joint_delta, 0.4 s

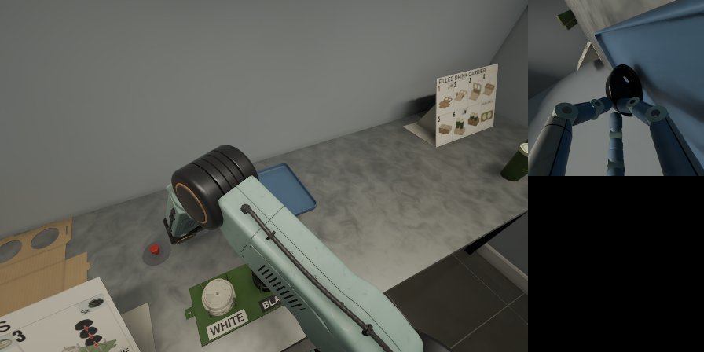R joints -25 56 90 -73 86 34, 512 -6 68, 19 -95 -24, 82 29 -49, 10, tips 0 -15 145, 9 5 147, -12 7 146. Torso joints 282. Base. Camera 46 176 685, 64 -30 -71, -42 -91 0

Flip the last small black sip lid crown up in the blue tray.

R472497488524519490520t500491500i512507499m492505500 B500500500
